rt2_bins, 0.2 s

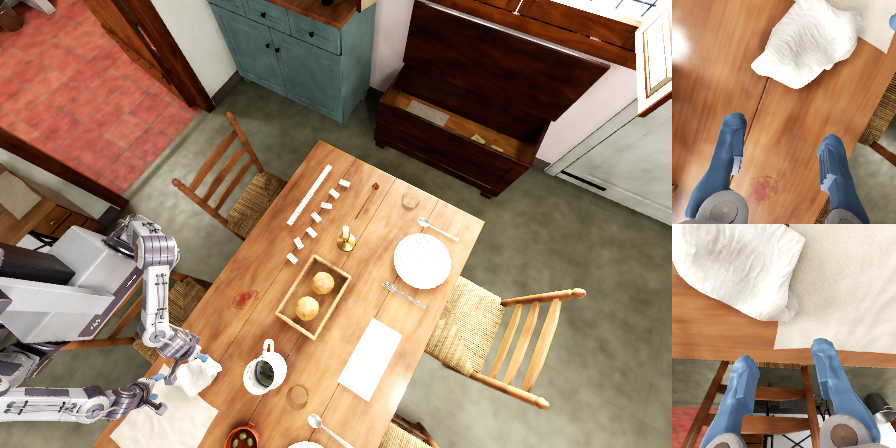R 327 -166 896, -10 -2 -100, 33 -94 -1, 44. L 386 -5 934, 3 -24 -97, -99 -12 0, 59. Base. Camera 776 336 1927, -21 27 -94, 85 52 -5

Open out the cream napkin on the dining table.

0 127 126 115 127 127 168 99 128 128 128 128 128 128 45 128 128 128
